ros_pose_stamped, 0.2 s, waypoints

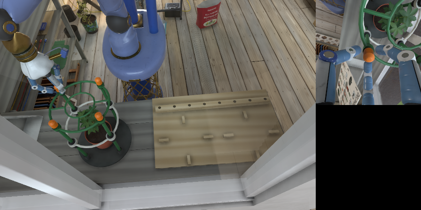R 456 -185 328, 2 8 -100, 98 -17 1, 31, tips 0 -24 146, 21 12 146, -20 10 146. Base. Camera 918 180 887, -54 -3 -84, 5 100 -7
pose: {position: {x: 0.4561, y: -0.1852, z: 0.3282}, orientation: {x: -0.765, y: -0.643, z: -0.032, w: 0.023}}
gripper: {position: 0.0309}
thumb: {thumb_x: 0.0000, thumb_y: -0.0243, thumb_z: 0.1459}
index: {index_x: 0.0209, index_y: 0.0116, index_z: 0.1463}
middle: {middle_x: -0.0197, middle_y: 0.0102, middle_z: 0.1459}
base: {forward: 0.0000, left: 0.0000, turn_left: 0.000}

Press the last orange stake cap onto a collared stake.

pose: {position: {x: 0.4561, y: -0.1852, z: 0.3296}, orientation: {x: -0.765, y: -0.643, z: -0.032, w: 0.023}}
gripper: {position: 0.0339}
thumb: {thumb_x: 0.0000, thumb_y: -0.0255, thumb_z: 0.1469}
index: {index_x: 0.0222, index_y: 0.0124, index_z: 0.1463}
middle: {middle_x: -0.0218, middle_y: 0.0123, middle_z: 0.1462}
base: {forward: 0.0000, left: -0.0002, turn_left: 0.000}
